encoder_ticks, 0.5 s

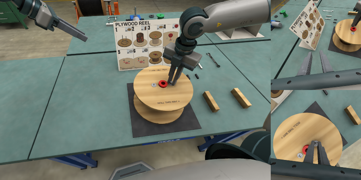R joints 122 56 -122 132 -80 75 126, 450 -285 1027, 0 0 -100, -83 -55 0, 12. L joints 93 39 -75 94 -75 66 -18, 689 71 1171, 20 -64 -74, -95 -30 0, 29. Torso joints 731. Base. Camera 128 -20 1449, 59 -16 -79, -26 -97 0
3431,2686,658,3549,1132,2901,3484,12,3101,2491,1190,3116,1199,2794,1844,29,731,0,0,2048

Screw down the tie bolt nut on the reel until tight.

3438,2684,647,3550,1132,2893,3603,27,3101,2492,1190,3117,1199,2793,1844,29,731,0,0,2048
